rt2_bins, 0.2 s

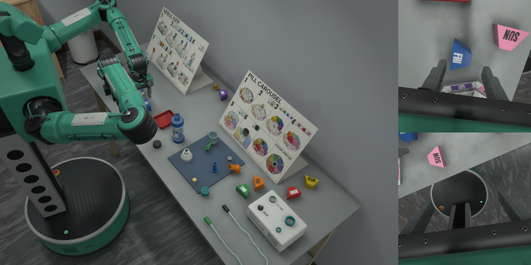R 357 -122 203, 0 1 -100, 0 -100 -1, 110. L 487 13 76, -1 -2 -100, -100 -8 1, 60. Base. Camera 262 -1215 1239, 26 60 -76, 92 -39 1

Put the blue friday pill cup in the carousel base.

0 128 128 128 128 128 128 0 128 126 127 129 128 127 116 128 128 128
